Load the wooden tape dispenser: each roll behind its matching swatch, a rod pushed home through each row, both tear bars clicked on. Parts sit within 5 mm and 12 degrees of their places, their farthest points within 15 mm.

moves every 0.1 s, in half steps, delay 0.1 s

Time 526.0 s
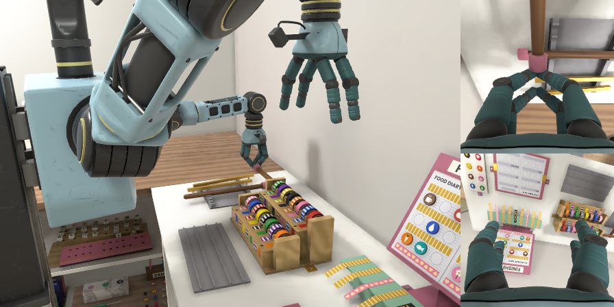C518 R534530397500600500453500588112t519434631i519566631m481566631r481434631e495487330 L516609553499600501404499471000t518505630i519494631m481494630r481504631e447555519

L509494465
L511494465
L509496469
hold
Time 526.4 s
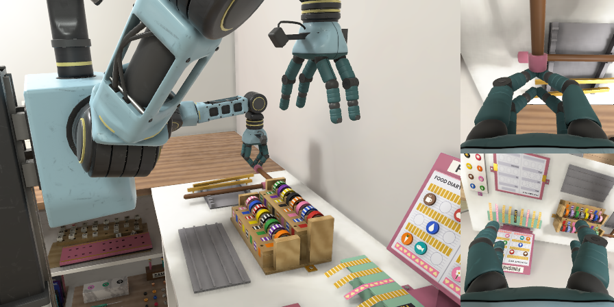C518 R534530397500600500453500588112t519434631i519566631m481566631r481434631e495487330 L517609551499600501404499471000t518504630i519494631m481494630r481504631e447556519

L506496476
hold
hold
L511494461
L517494443
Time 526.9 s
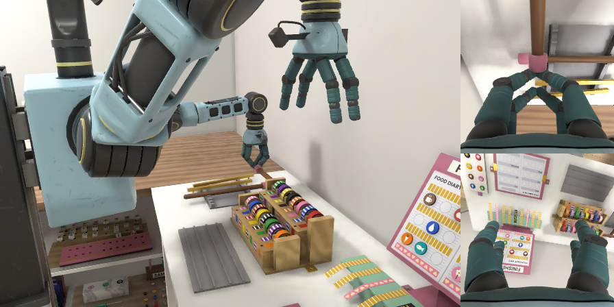C518 R534530397500600500453500588112t519434631i519566631m481566631r481434631e495487330 L517609550499600501404499471000t518504630i519494631m481494630r481504631e447556518

L523494420e503512492
L526494404
L529494394
L530494390
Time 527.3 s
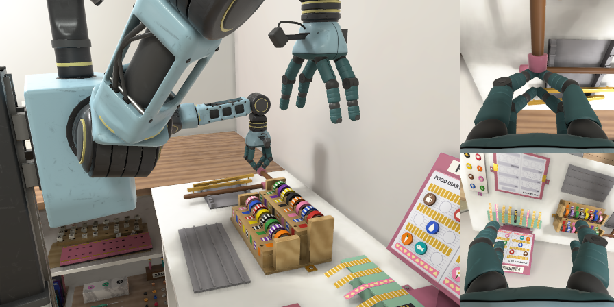C518 R534530397500600500453500588112t519434631i519566631m481566631r481434631e495488330 L520609542499600501404500471000t518504630i519494631m481494630r481504631e447558518

L530494392
L529494398
L524494414
L518494427
